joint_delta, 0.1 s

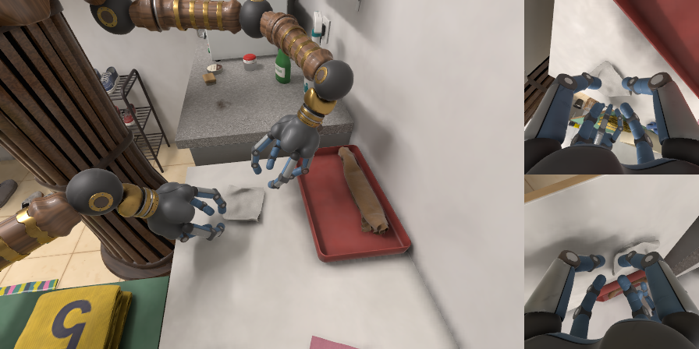R joints 75 76 -103 136 60 -56 10, 571 -172 879, 40 45 -80, 43 67 60, 40, tips 0 -30 179, 29 0 179, 0 30 179, -29 0 179. L joints 22 86 -92 74 116 -89 -108, 682 -10 922, -41 -29 -86, 83 28 -49, 58, tips 0 39 179, 38 0 179, 0 -39 179, -38 0 179. Torso joints 252. Base. Camera 834 -444 1419, -26 62 -74, 94 33 -5

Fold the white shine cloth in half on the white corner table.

R500499499500499500500501t500499501i500500500m500500500r500500500 L500507482512506513552488t500496499i494500498m500505499r505500499 T501 B500500500
